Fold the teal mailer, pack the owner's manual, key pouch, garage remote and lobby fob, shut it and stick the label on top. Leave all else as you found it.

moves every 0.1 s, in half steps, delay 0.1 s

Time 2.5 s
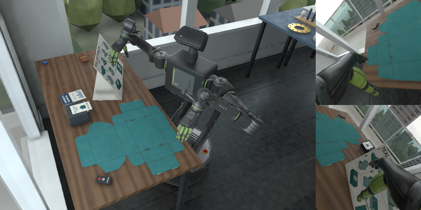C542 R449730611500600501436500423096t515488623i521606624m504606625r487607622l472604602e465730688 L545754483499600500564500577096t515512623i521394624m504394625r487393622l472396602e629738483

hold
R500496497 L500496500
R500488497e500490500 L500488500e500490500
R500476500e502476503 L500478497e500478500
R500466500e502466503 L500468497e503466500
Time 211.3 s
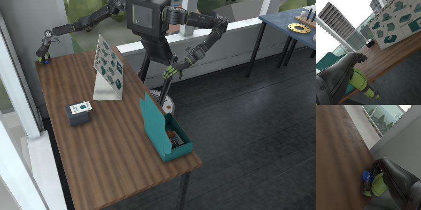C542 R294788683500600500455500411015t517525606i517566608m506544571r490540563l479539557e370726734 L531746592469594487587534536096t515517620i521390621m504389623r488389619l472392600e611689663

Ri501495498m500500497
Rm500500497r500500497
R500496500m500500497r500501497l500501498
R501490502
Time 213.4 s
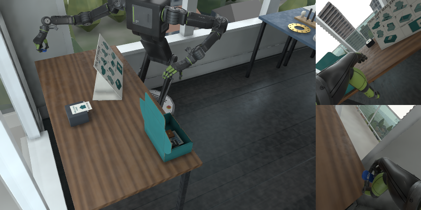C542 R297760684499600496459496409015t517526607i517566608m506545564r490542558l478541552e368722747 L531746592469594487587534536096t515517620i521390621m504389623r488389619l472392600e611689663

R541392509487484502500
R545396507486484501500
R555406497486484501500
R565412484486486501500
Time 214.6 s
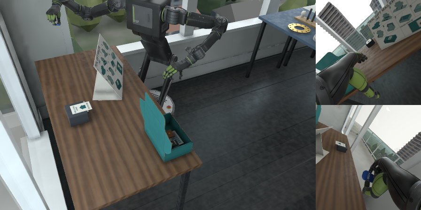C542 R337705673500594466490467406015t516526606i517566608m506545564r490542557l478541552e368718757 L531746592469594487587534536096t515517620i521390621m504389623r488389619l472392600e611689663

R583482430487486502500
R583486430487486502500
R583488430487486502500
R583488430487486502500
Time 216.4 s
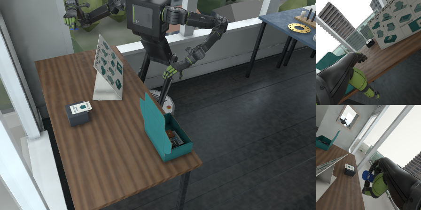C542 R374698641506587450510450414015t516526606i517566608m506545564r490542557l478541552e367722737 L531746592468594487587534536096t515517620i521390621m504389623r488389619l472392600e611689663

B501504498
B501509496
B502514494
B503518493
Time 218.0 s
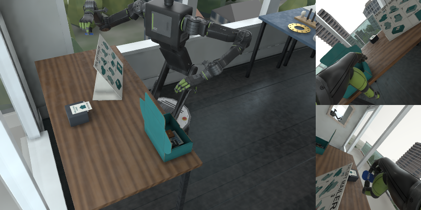C542 R403699626499587450498450414015t516526606i517566608m506545564r490542557l478541552e409722722 L550746554467594491591534523096t515517620i521390621m504389623r488389619l472392600e639689613

B511563474
B512565473
B512566472
B512567472
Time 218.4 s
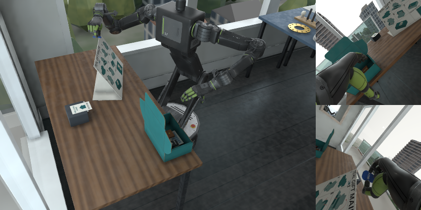C542 R417698616495586450491450414015t516526606i517566608m506545564r490542557l478541552e431722711 L559745533466594494593534516096t515517620i521390621m504389623r488389619l472392600e652689585

B513569472
B513568472
B512569471
B512569471
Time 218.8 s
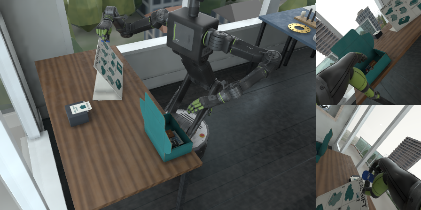C542 R431698603491587451484450415015t516526606i517566608m506545564r490542557l478541552e453722697 L566746509466594497594534508096t515517620i521390621m504389623r488389619l472392600e663689553

B512569472
B513568472
B512567472
B512565473
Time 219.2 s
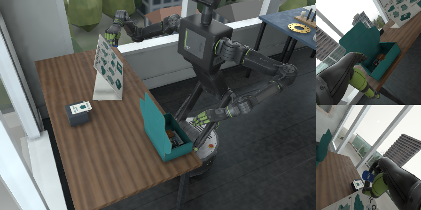C542 R445698590487587452477450417015t516526606i517566608m506545564r490542557l478541552e475722682 L571746485466594500594534500096t515517620i521390621m504389623r488389619l472392600e671689520

B511564474
B511562475
B511560475
B510557476
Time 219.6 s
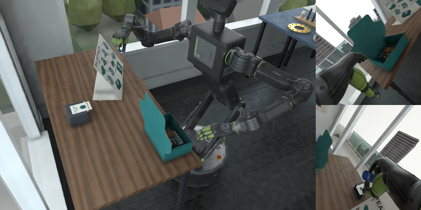C542 R456699576483587453470450419015t516526606i517566608m506545564r490542557l478541552e493722665 L574746461466594502594534492096t515517620i521390621m504389623r488389619l472392600e676689489

B510555477
B509552478
B508549480
B508545482
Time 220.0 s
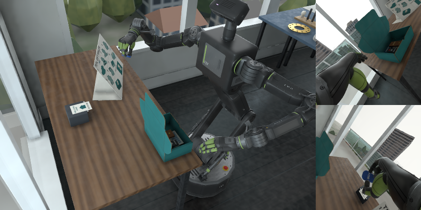C542 R465698564480587454465450421015t516526606i517566608m506545564r490542557l478541552e508722650 L574746441466594505593534486096t515517620i521390621m504389623r488389619l472392600e679689462

B507541483
B506537484
B505533486
B505529488
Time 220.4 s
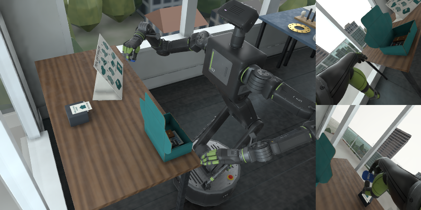C542 R471699554477587456461450423015t516526606i517566608m506545564r490542557l478541552e519722638 L574746426466594507592534481096t515517620i521390621m504389623r488389619l472392600e679689441

B504525490
B504520492
B503516494
B502511495
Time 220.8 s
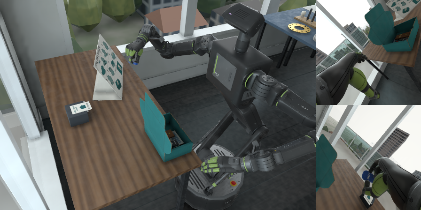C542 R475699548476587456458450424015t516526606i517566608m506545564r490542557l478541552e525722631 L573746417467594508591534478096t515517620i521390621m504389623r488389619l472392600e679689428

B501507497
hold
hold
hold
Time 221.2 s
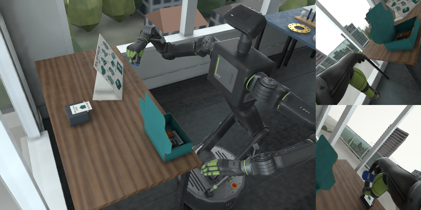C542 R476699546475587456457450425015t516526606i517566608m506545564r490542557l478541552e527722628 L573746414467594508591534477096t515517620i521390621m504389623r488389619l472392600e679689424

R501498502
hold
hold
R534522482507488500500
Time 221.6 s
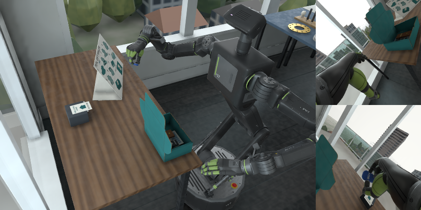C542 R476699546476587456457450425015t516526606i517566608m506545564r490542557l478541552e527722628 L573746414467594508591534477096t515517620i521390621m504389623r488389619l472392600e679689424

R567546463513478501500
R580556454516472501500t499501499
R580556454517472500500
R580556454516472498500
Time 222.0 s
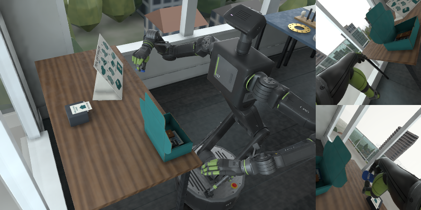C542 R487707540481590460468456416015t516526606i517566608m506545564r490542557l478541552e528725628 L573746414467594508591534477096t515517620i521390621m504389623r488389619l472392600e679689424

R580556454516472498500
R579556452517472500500
R579556452517472500500
R572556450516472498500
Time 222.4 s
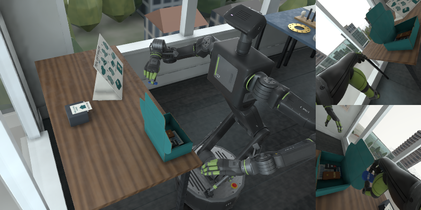C542 R505719530489594469487467406015t516525606i517566608m506545564r490542557l478541552e528728623 L573746414467594508591534477096t515517620i521390621m504389623r488389619l472392600e679689424

R566558444516472498500
R548560433516474498500
R533562424516474501500e486526413
R526562417516472501500
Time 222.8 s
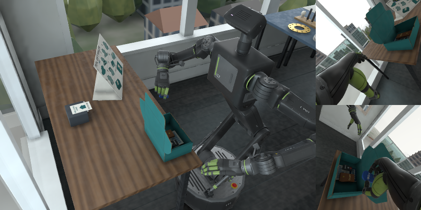C542 R518732518495598479506479402015t516525606i517566608m506545564r490542557l478541552e525732612 L573746414467594508591534477096t515517620i521390621m504389623r488389619l472392600e679689424

R523564416516472498500
R521564417514474499500
R521564417516474501500
R521562417516474501500
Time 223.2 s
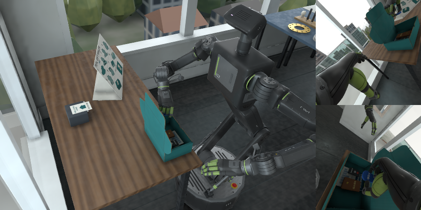C542 R524747500499600490526491404015t516525606i517566608m506545564r490542557l478541552e522736592 L573746414467594508591534477096t515517620i521390621m504389623r488389619l472392600e679689424

R521558420513474501500
R513536451507484500500
hold
R501496504498500501500
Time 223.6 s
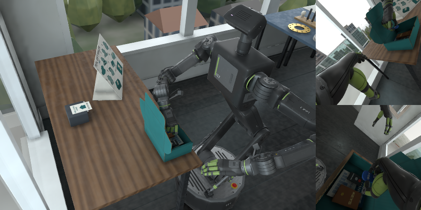C542 R528758485500600501542501409015t516525606i517566608m506545564r490542557l478541552e523735574 L573746414467594508591534477096t515517620i521390621m504389623r488389619l472392600e679689424

hold
hold
hold
R503542500
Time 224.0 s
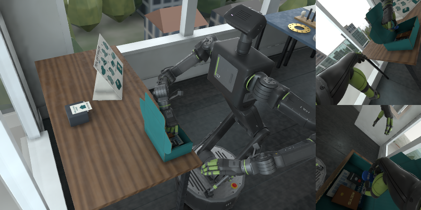C542 R528758485500600500542500409015t516525606i517566608m506545564r490542557l478541552e523735574 L573746414467594508591534477096t515517620i521390621m504389623r488389619l472392600e679689424

R504584499500498500500
R504594502
R501578502
R500556503
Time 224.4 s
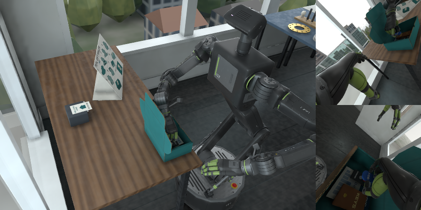C542 R529772485500600501543500410015t516525606i517566608m506545564r490542557l478541552e527740576 L573746414467594508591534477096t515517620i521390621m504389623r488389619l472392600e679689424

R501536502
R501516502
hold
hold
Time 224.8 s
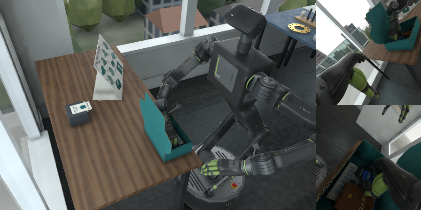C542 R529781485500600500543500410015t516525606i517566608m506545564r490542557l478541552e529743577 L573746414467594508591534477096t515517620i521390621m504389623r488389619l472392600e679689424

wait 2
Rt500501499i501496498
Rt500501500i500499500
Rt500499500i500501500
Rt499496501i499503500
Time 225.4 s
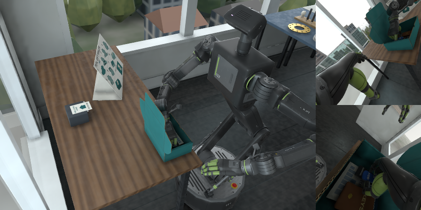C542 R529781485500600500543500410015t516525607i517566608m506545564r490542557l478541552e529743577 L573746414467594508591534477096t515517620i521390621m504389623r488389619l472392600e679689424

Rt499494500i499505500
Rt499493500i499508500m500499504r500499504l501498502
Rt500497499i499506499m500500506l500499504
Ri500503499m500500506
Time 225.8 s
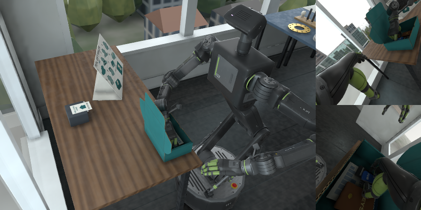C542 R529781485500600500543500410025t515518607i516573608m506544566r490542559l478540554e529743577 L573746414467594508591534477096t515517620i521390621m504389623r488389619l472392600e679689424

Rt501501500m500500506r500500502l500500502
Rm500499504r500500502l501500502
hold
Rm500500501r500500502
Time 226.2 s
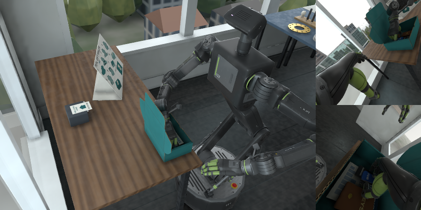C542 R529781485500600500543500410025t516519607i517575607m506543573r490541563l478540557e529743577 L573746414467594508591534477096t515517620i521390621m504389623r488389619l472392600e679689424

Rm500500501r500500502l500500502
hold
Rr500500502 L500496503
Rr500499501l501499501 L492490503500500503500
L484482502502498506500
Rr500499501 L475474503503496510500e491492491
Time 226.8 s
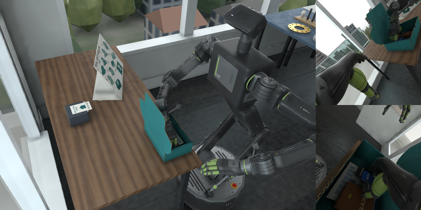C542 R529781485500600500543500410025t516519607i517575607m506543574r490541565l479539560e529743577 L572745414465594508591535478096t515517620i521390621m504389623r488389619l472392600e679689424

L467468502504496512500e483488487
L459462505506494515500e482490486
L449454505507492520500e478490484
Re502500499 L445454506507490520500e473490483
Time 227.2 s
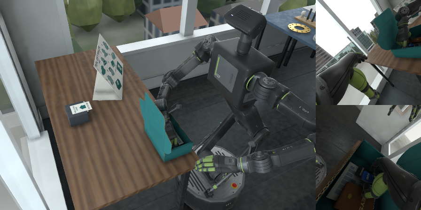C542 R528781485500600500543500410025t516519607i517575607m506543574r490540566l479539560e529743577 L564738414456589510588545483096t515517620i521390621m504389623r488389619l472392600e676687422

L439450505510488520500e470492480
Re502502499 L436452504514486519500e466496480
L434452504517482520500e463500480
L434462504520480517500
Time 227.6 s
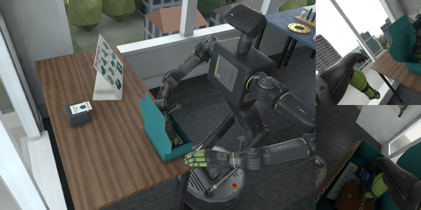C542 R529781485500600500543500410025t516519607i517575607m506543574r490540566l479539560e530742577 L550728414443581513581558496096t515517620i521390621m504389623r488389619l472392600e669685418

L436466504524478512500
L441478504529476509500e458516483
Re498506497 L445490506531474505500e459526485
Re499500498 L454506504533472498500e462534488
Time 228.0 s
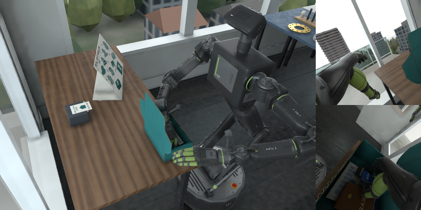C542 R529781485500600500543500410025t516519607i517575607m506543574r490540566l479539560e530743577 L536723415434573518575563520096t515517620i521390621m504389623r488389619l472392600e661687414

L455514503537470493500e461542491
L464532504539472486500e461552494
L479542508536480481500e473556500
L489540508529486482500e480548503
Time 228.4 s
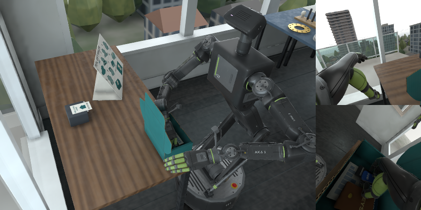C542 R528781485500600500543500410025t516519607i517575607m506543574r490540566l479539560e529743577 L529727416435572523573551545096t515517620i521390621m504389623r488389619l472392600e653696412

L498544511525492480500e485548506
L506540515523498481500e490550510
L513540521526504481500e497550512
L517536527525508484500e498548514
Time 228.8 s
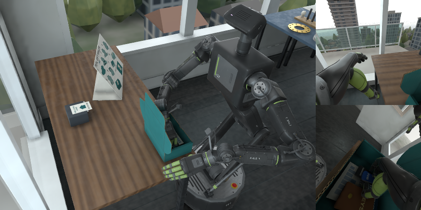C542 R529781485500600500543500410025t516519607i517575607m506543574r490540566l479539560e530743577 L528737418445576536576527559096t515517620i521390621m504389623r488389619l472392600e650706413

L521530529525512487500e502546516
L525524531526514488500e506544518
L528516532524514492500e507540520
L528510529522514496500e510536520
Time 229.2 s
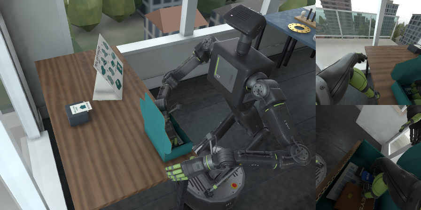C542 R529781485500600500543500410025t516519607i517575607m506543574r490540566l479539560e529743577 L534744425457572555583508555096t515517620i521390621m504389623r488389619l472392600e651716417

L526506526522514499500e511532519
L524500522518512501500e509526516
L522496516514510502500e508522514
L519496513512510503500
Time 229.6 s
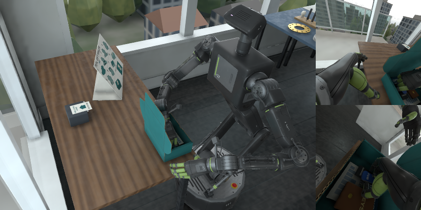C542 R529781485500600500543500410025t516519607i517575607m506543574r490540566l479539560e530743577 L539745430462563568588501547096t515517620i521390621m504389623r488389619l472392600e653722421

L515494511510508503500
L510496507507504502500
L506496505
hold
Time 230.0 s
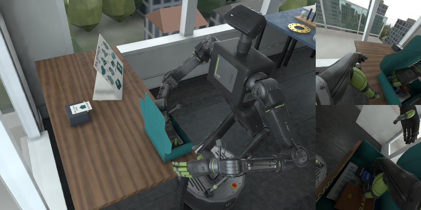C542 R529781485500600500543500410025t516519607i517575607m506543574r490540566l479539560e529743577 L542744431464557574590500544096t515517620i521390621m504389623r488389619l472392600e655725423

hold
R502476503 L477506517500502500500t500498501i500502501m500504502r500503502l500504503
R499458508500502500500t500504500i500495501 L454516531t500490504i500510504m500512502r500512502l500512507
R481464529500516500500 L443520537t500490504r500512502
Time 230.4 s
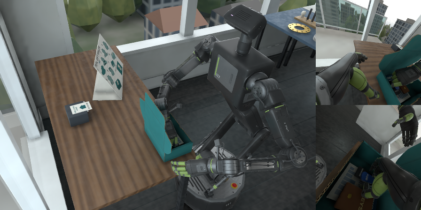C542 R529778485500600500543500410025t516519607i517575607m506543574r490540566l479539560e529743577 L539745433465557574590500543096t515516621i521391622m504391624r488390620l472394601e653726423

R467480554499528498500 L449518535498500501500t500491503i500508503m500510501r500511501
R463490564499534498500t501502500i501495500 L469510525t500494501i500511501m500513500r500513500l500510504
R466496559499532498500 Lt500496500i500512500m500512500r500512500l500510503
R478516538500522500500t501503500 L501498502500500500500t500492500i500511500m500511500r500510500l500507502
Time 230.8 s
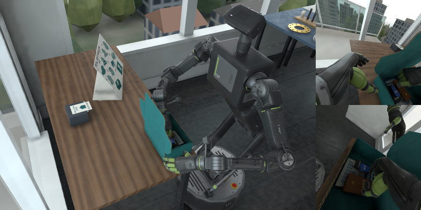C542 R522774495500600500524500403017t517523607i517568608m506543574r490540566l479539560e528742587 L530749439465557574591500542083t515504625i521405626m504408625r488408621l472407608e644732424

R490534520t500503500 Lt500488500i500503500m500505500r500505500l500503500
R498540507t500500499 Lt500489500i500504500m500503500l500501500
R498536504500500500500t500501499i500497499m500500498r500500498l500501498 L499498506t500498500i500502500
R500530503t500501500i499500500m501500500r501500500l500501500 L494498522t500496500i500507500m500503500
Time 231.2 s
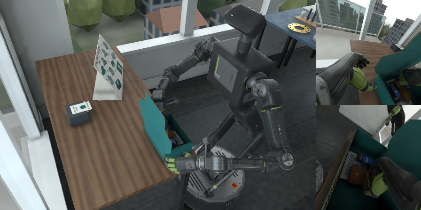C542 R520781499500600500518500402014t517525606i518566608m506543574r490540566l479539560e530744593 L530749438465557574591500542064t515493625i521413626m504415625r488415621l473413609e644732424

R500526503t500502500i500498499m500500499r500500499l500500499 L489500540t500499500i501500500m500501500
R501524504t500503500i500498500m500500497r500501498l500500498 L487502547t500493500i500501500m500501500
R501524504t500501501i500499500r500500497 L487504547t500499500i500499500m500499500
Rm500500497r500500497l501500497 L506502535
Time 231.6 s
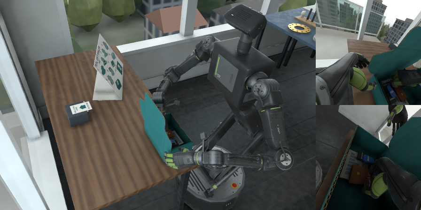C542 R519783498500600499518499402010t517529604i518564606m506543572r490541564l478539558e531745593 L528750446465557574591500542059t515490625i521415626m504417625r488415621l473413609e642733425

R502522506i500501502m500500497r500500497l501501498 L530498528
L540496528
Rt500498503m500500499 L536492536
Rt500497503m500500501r500500501 L529488540
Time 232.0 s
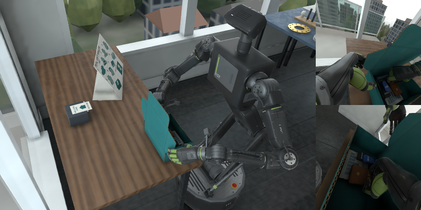C542 R519783498500600499518499402009t517530603i518563605m506543568r490541561l479540555e531745593 L534750453465557574590500543061t515490625i521414626m504415625r488415621l473413609e647732425

Ri499502503m500500502l500499501 L523486548
Rm500500502r500500502l500499502 L516486553i501504500
Rm500500502 L507486554i502506500m501502500
Rm500500502r500500502 L494486556i502508500
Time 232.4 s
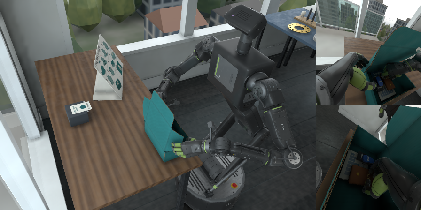C542 R519783498500600499518499402009t517529603i518562605m506543570r490540563l479539557e531745593 L538747461465558574590500543063t515491625i519410625m504415625r488415621l473413609e652731426

Ri499503503l500500501 L482488557i503509500
L472492553i503507500
Rm500500501 L468496538
L494498499
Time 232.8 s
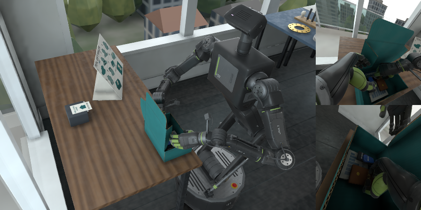C542 R519783498500600498518499402009t517529603i518563605m506543572r490540564l479539558e531745593 L535745472465557574591500542058t515491625i522420625m504416625r488415621l473413609e647737429

L526500461i500498500
Ri499502502 L538498440i500497500
L534496435i500496500
Rm500500499 L536492441i500496500
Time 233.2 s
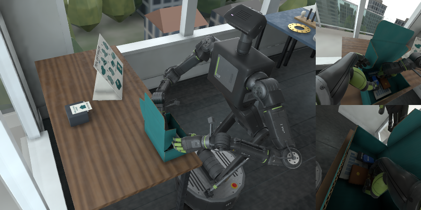C542 R519783498500600499518499402009t517529603i518563605m506543572r490540564l479539558e531745593 L539745463465557574591500542058t515491625i522419625m504416625r488415621l473413609e651732426

Rr500500499 L541490451i499497500
Rl500500499 L529492472
hold
hold
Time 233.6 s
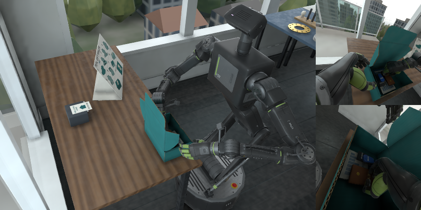C542 R519783498500600499517499402009t517529603i518563605m506543571r490540563l478539557e531745593 L546744454465557574591500542060t515491625i521416625m504416625r488415621l473413609e661720422

hold
hold
hold
L496500501
hold
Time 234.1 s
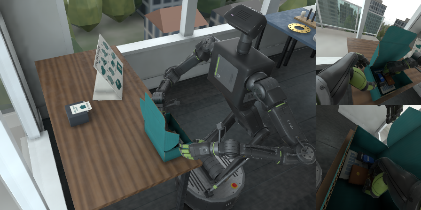C542 R519783498500600499518499402009t517529603i518563605m506543571r490540563l478539557e531745593 L546744454465557574591500542060t515491625i521416625m504416625r488415621l473413609e661720422

hold
hold
R498492507t500496503i499504503
R496462508t500493507i499508505m500500501r500500501l501500501
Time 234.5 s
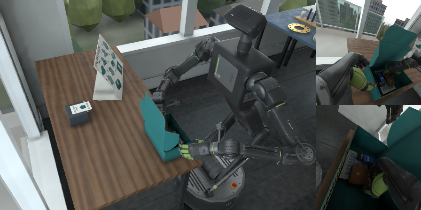C542 R519783498500600499518499402009t517529604i518563605m506543571r490540563l478539557e531745593 L546744454465557574591500542060t515491625i521416625m504416625r488415621l473413609e660721422

R496432508499502498500t498487508i498516508m500500503r500500502l500500502
R501418514495504496500t497485508i498517508 L501496504497502500500t500495500i500507500m500506500r500506500l500506500
R506412525493506490500t498487505r500500502l500500502 L505496514490512500500t500489500i500513500m500512500r500512500l500512500
R509410533491510487500 L505498524482522499500t500489500i500513500m500512500r500512500l500512500
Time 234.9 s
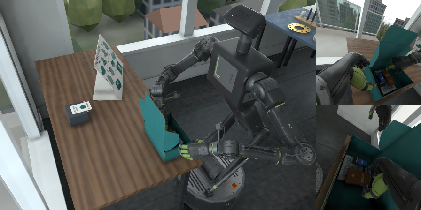C542 R519770500502600498515498401033t515514614i515581615m506543574r490540565l478539559e528742594 L546744454467558574591500541055t515489625i521419625m504419625r488418621l473417609e660720422

R505420541491514484500t500497501 L504500526477528499500t500489500i500512500m500512500r500512500l500511500
R497436547493518480500 L502500526474528499500t500490500i500511500m500511500r500512500l500511500
R486454555495522476500t501500500 L503500528476528498500t500490500i500504500m500505500r500505500l500505500
R476470559497524475500 L503498528476528498500t500496500i500504500m500505500r500505500l500505500
